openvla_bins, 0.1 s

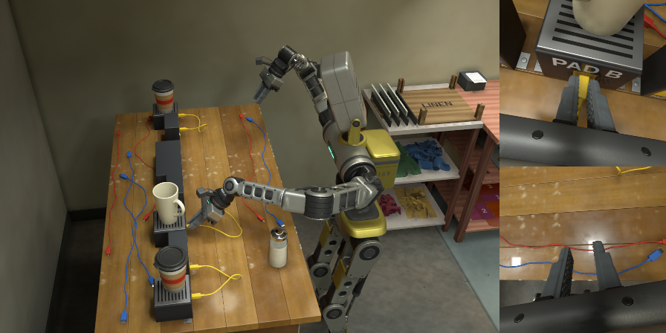R 31 -271 2155, -55 75 36, -31 -58 75, 25. L -194 194 1814, -70 62 35, -14 -60 78, 11. Base. Camera 2411, 0 -79 -61

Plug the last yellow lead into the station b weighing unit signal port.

128 128 128 128 128 128 58 128 128 128 128 128 128 60 128 128 128
